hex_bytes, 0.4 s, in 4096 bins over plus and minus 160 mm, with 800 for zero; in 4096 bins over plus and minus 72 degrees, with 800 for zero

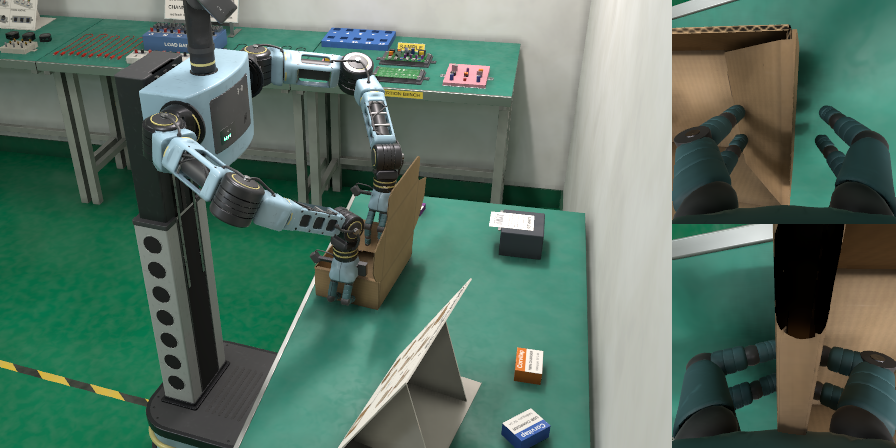R -2 1190 1555, 0 100 -2, 37 2 93, 5, tips 19 -8 106, 19 14 106, -19 13 105, -19 -8 106. L 94 1140 1776, -6 99 -12, 40 13 91, 76, tips 19 44 131, 19 -48 131, -19 -50 131, -19 45 131. Base. Camera 1193, -1 53 85, 100 2 0

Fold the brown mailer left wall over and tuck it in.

800800800800800800FCB8008008008008008008008008008008008008018268DB7798028007C08007AF80880088D804800866804800796806800800800
